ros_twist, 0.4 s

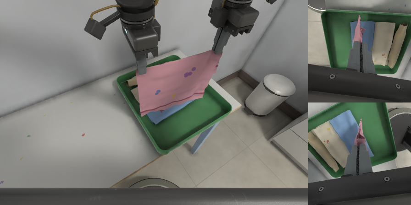R 506 -187 296, 0 0 -100, -93 -36 0, 2. L 421 33 297, 0 0 -100, 93 36 0, 2. Base. Head 0 55. Camera 123 0 566, 57 0 -82, 0 -100 0

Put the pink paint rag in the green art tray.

right_twist: {linear: {x: 0.055, y: -0.038, z: -0.008}, angular: {x: 0.01, y: 0.01, z: 0.39}}
right_gripper: {position: 0.003}
left_twist: {linear: {x: -0.027, y: -0.078, z: -0.008}, angular: {x: 0.00, y: 0.01, z: 0.37}}
left_gripper: {position: 0.003}
cmd_vel: {linear: {x: 0.000, y: 0.000}, angular: {z: 0.000}}
head: {pan: 0.00, tilt: 0.00}
